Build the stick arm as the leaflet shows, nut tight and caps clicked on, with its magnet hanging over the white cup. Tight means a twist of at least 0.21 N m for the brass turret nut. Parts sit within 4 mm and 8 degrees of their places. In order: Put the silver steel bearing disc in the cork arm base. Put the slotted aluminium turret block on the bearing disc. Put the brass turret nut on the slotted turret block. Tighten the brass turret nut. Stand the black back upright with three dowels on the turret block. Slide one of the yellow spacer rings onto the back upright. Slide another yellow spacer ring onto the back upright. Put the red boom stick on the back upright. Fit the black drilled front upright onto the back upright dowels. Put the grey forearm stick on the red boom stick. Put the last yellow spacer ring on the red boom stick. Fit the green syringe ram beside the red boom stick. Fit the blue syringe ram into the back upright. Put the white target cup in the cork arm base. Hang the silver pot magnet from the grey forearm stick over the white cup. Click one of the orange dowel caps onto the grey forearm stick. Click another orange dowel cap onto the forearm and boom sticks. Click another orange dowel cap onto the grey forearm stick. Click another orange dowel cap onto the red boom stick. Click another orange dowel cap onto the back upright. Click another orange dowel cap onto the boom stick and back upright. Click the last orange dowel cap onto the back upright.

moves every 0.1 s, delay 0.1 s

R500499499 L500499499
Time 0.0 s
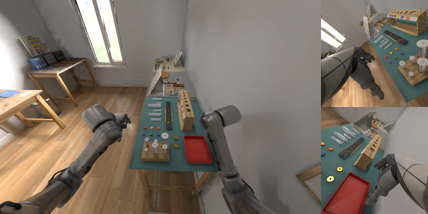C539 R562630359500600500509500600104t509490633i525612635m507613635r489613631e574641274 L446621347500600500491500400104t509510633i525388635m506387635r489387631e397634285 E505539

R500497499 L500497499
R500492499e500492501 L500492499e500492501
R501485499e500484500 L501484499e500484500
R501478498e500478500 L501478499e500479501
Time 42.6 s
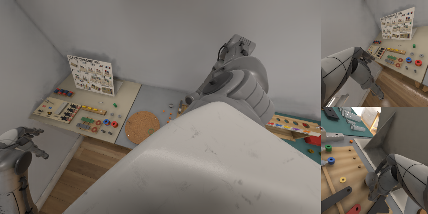C560 R559702326500600500524500403029t514519624i517580624m507548568r489547560e579574363 L376615275500600500569500428104t509510633i525388635m506387635r489387631e390628197 E456560

Rt501515497
Rt501515497
R499497499t501514497
R495484502t501515497
R488471506500501501500t501515497
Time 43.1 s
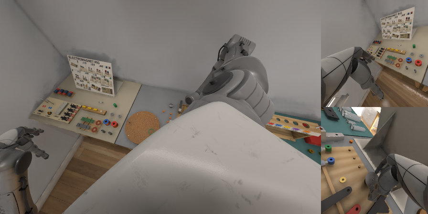C560 R559702326500600500524500403029t514519624i517580624m507548568r489547560e579574363 L376615275500600500569500428104t509510633i525388635m506387635r489387631e390628197 E456560

R474470514500503501500t501515497
R461476521500503500500t501515496
R454483525500503500500t501515496
R452488525500503500500t501515496
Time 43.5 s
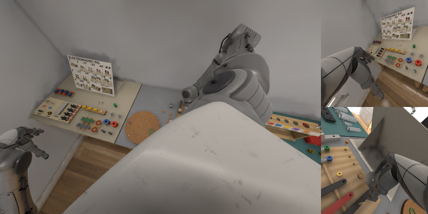C560 R548690333499600500522500402029t514519624i517580624m507548568r489547560e578566365 L376615275500600500569500428104t509510633i525388635m506387635r489387631e390628197 E456560

R451491522501503500500t501514497
R449492518501503501500t501514497e472505511
R447494513500503501500t501514497e468507511
R445495508500503501500t501514497
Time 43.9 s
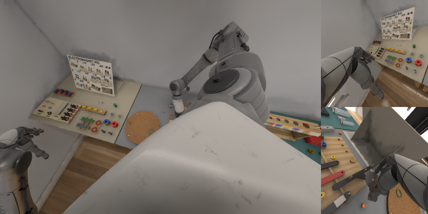C560 R528686342499600501517501401029t514519624i517580624m507548568r489547560e568567369 L376615275500600500569500428104t509510633i525388635m506387635r489387631e390628196 E456560

R444497502501503501500t501514497i502486496
R445499497501503501500t501514497
R445500493500503501500t501514496
R446500490500503501500t501514497
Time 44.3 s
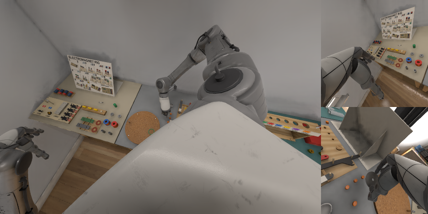C560 R504686345498600501513501401029t514519624i517580624m507548568r489547560e553572373 L376615275500600500569500428104t509510633i525388635m506387635r489387631e391628196 E456560

R446500488501503502500t501514497
R446500488501503502500t501514497
R446499489500503501500t501514497
R446498488500503501500t501514497
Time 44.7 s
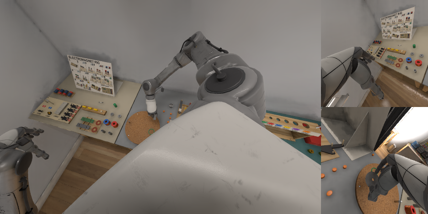C560 R477686340497600501508501400029t514519623i517580624m507548568r489547560e533580373 L376615275500600500569500428104t509510633i525388635m506387635r489387631e391628196 E456560

R447497489500503502500t501514497
R446496489500503502500t501514497
R446497489500503501500t501514497
R447500489500503501500t501514497
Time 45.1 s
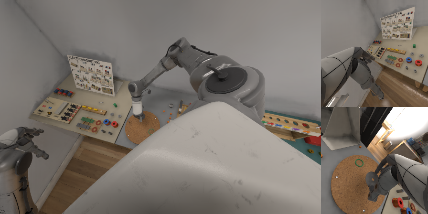C560 R457686336496600500504500400029t514519623i517580624m507548568r489547560e520583371 L377615275500600500569500428104t509510633i525388635m506387635r489387631e391628196 E456560

R452508490500503502500t501514497
R460515492501503502500t501514497
R477521495t501514497
R493521498501501501500t501514497
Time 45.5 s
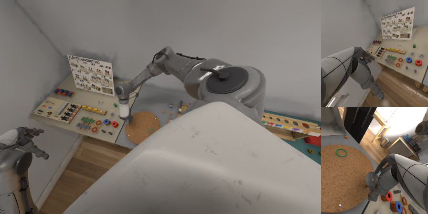C560 R435690332495600500499500400029t514519623i517580624m507548568r489547560e502592363 L377616275500600500569500428104t509510633i525388635m506387635r489387631e391628196 E456560

R501514500t501514497
Rt501514497
Rt501514497
Rt501514497
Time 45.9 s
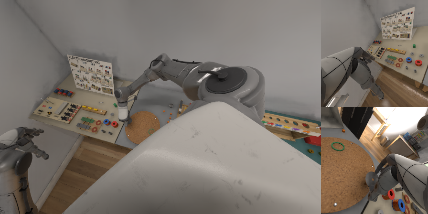C560 R434695332495600500499500400029t514519623i517580624m507548568r489547560e501595361 L377615275500600500569500428104t509510633i525388635m506387635r489387631e391628196 E456560

Rt501514497
Rt501514496
Rt501514496
Rt501514496
Rt501514497
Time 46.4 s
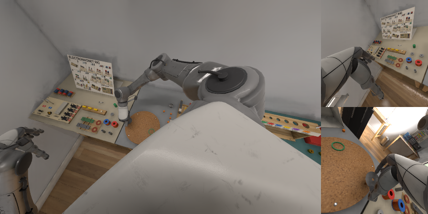C560 R434695333494600501499501400029t515520623i516580624m507548568r489547560e502595361 L377616275500600500569500428104t509510633i525388635m506387635r489387631e391628196 E456560

Rt501514497
Rt501514497
R502499500t501514497
Rt501514497
Rt501514497
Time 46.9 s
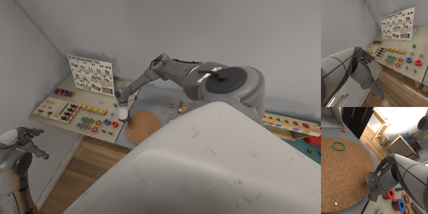C560 R434695333494600501499501400029t515520623i516580624m507548568r489547560e502595361 L377616275500600500569500428104t509510633i525388635m506387635r489387631e391628196 E456560

Rt501514497
Rt501514497
R500501499t501514497
R500503499499500500500t501514497
R501504500t501514497
R501504500499501500500t501514497
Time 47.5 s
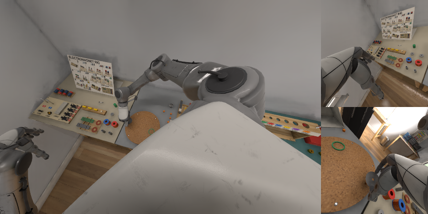C560 R434696333495600500499500400029t515520623i516580624m507548568r489547560e501595361 L377615275500600500569500428104t509510633i525388635m506387635r489387631e391628196 E456560

R501503500t501514497
R501502499t501514497
Rt501514497
R501500499t501514497
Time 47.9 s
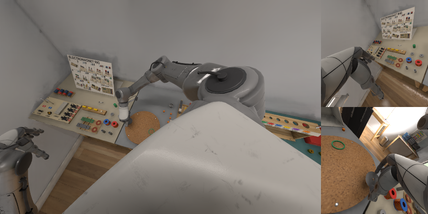C560 R434698333495600499498499400029t515520623i516580624m507548568r489547560e501597360 L377615275500600500569500428104t509510633i525388635m506387635r489387631e391628196 E456560

Rt501514497
R500500499t501514497
R500500500t501514497
Rt501514497
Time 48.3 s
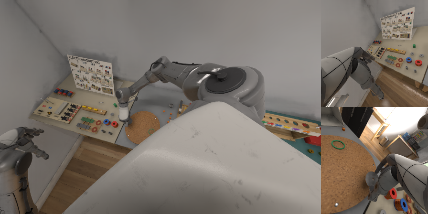C560 R434698333495600499498499400028t515520623i517580624m507548568r489547560e501597359 L377615275500600500569500428104t509510633i525388635m506387635r489387631e391628196 E456560

R501500500t501514497
Rt501514497
R502500499t501514497
Rt501514497
R501500499t501514497
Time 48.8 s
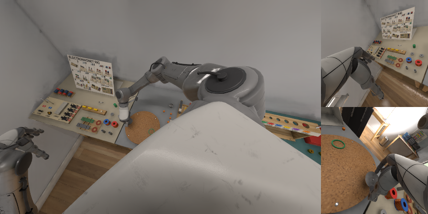C560 R434699333495600499498499400028t515520623i517580624m507548568r489547560e501598359 L377615275500600500569500428104t509510633i525388635m506387635r489387631e391628196 E456560

Rt501514497
Rt501514497
Rt501514497
Rt501514497
Rt501514497
Rt501514497
R501503499t501514497
R501508499t501514497
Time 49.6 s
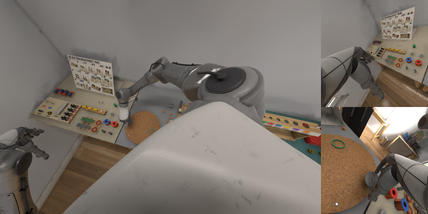C560 R434699333495600499498499400028t515520623i517580624m507548568r489547560e501598359 L377615275500600500569500428104t509510633i525388635m506387635r489387631e391628196 E456560

R501512499t501514497
R502513499t501514497
R501512499t501514497
R502515499t500514499i502485495
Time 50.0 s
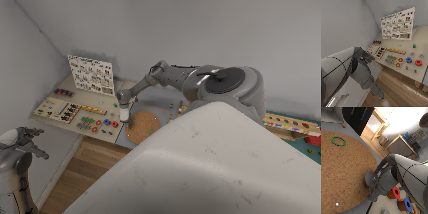C560 R433703333494600499498499400029t514519622i517580623m507548568r489547560e499601357 L376615275500600500569500428104t509510633i525388635m506387635r489387631e391628197 E456560

R502518500t500514500
R502520501t501515500
R502520501t501515500
Rt501515501i502486499
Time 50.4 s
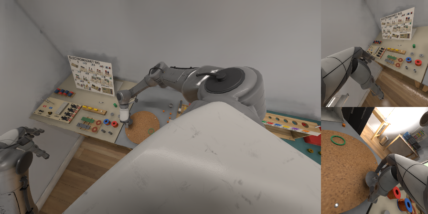C560 R432704334494600499498499400030t514517620i517579620m507548568r489547560e498602357 L376616276500600500569500428104t509510633i525388635m506387635r489387631e390629198 E456560

Rt500508501i501493500
Rt500499498i500500498
R503498499t500498498i500500497
R503498499t500497499i500501499
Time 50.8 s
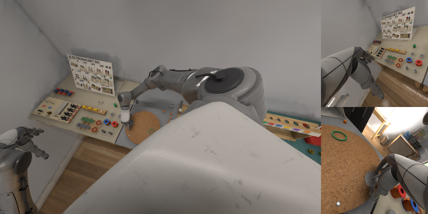C560 R434708332495600499498499400029t514519622i517580622m507549567r489547560e499605353 L377616275500600500569499428104t509510633i525388635m506387635r489387631e392628196 E456560

Rt500497501
Ri500502502
Rt500498502i500503503
Rt500498502
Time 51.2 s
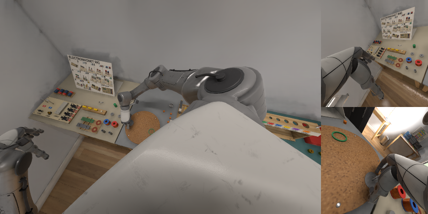C560 R434708333495600499498499400033t514515622i517581623m507549567r489547560e498605353 L377615275500600500569500428104t509510633i525388635m506387635r489387631e391628197 E456560

hold
Rt500499501i500500501
hold
hold
Rm500499501
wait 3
R502497500
R502491500
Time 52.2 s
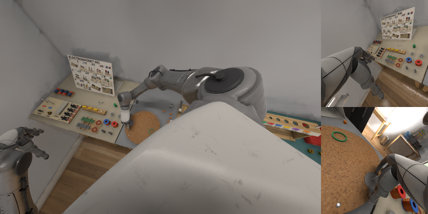C560 R434708333495600499498499400036t513514624i517583625m507548567r489547560e499605353 L377615275500600500569500428104t509510633i525388635m506387635r489387631e391628197 E456560

R501483500
R501474499t500500501i500502501m500499505r500498504
R501467500t500501501m500499507r500499505
R501465499i499503502m500500509r500499506e502474517
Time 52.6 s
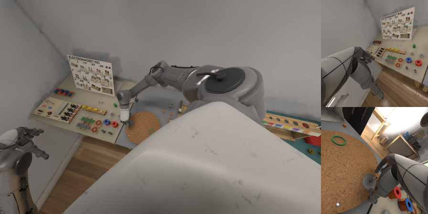C560 R434702333494600500498500400036t513514625i517583625m507547569r489546561e501600358 L377615275500600500569500428104t509510633i525388635m506387635r489387631e391628196 E456560

R500464499t500501501m500500507r500499506e501475515
R501465499e503477513
R501473500m500500503r500498504
R501486500
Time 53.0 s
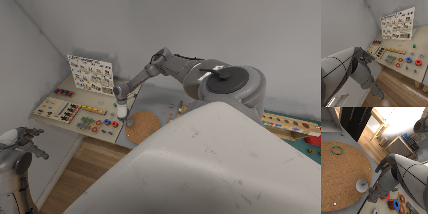C560 R434687333494600500498500400036t513515626i516586627m507547579r489545569e503588365 L377615275500600500569500428104t509510633i525388635m506387635r489387631e391628196 E456560

hold
hold
hold
Rt500499501i500502501m500500501
Rt499495504i502508505m499501512
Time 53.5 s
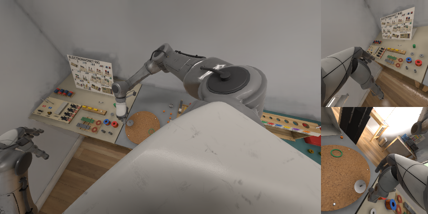C560 R434683333495600499498499400036t513515626i516586627m507547580r489543571e503586366 L377615275500600500569500428104t509510633i525388635m506387635r489387631e391628196 E456560

Rt497486508i504517508m498514536
Rt496480506i506519506m499546550
Rt497482503i506513503m501560541
Ri506506501m502546518
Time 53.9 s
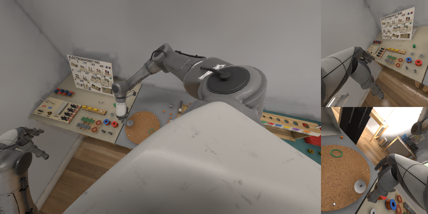C560 R434683333495600499498499400076t510498634i521606635m505573627r489543571e503586366 L377615275500600500569500428104t509510633i525388635m506387635r489387631e391628196 E456560

Rt499495499i504504499m502526502
Rm500511499
Rm500506500
R504491500499498502500
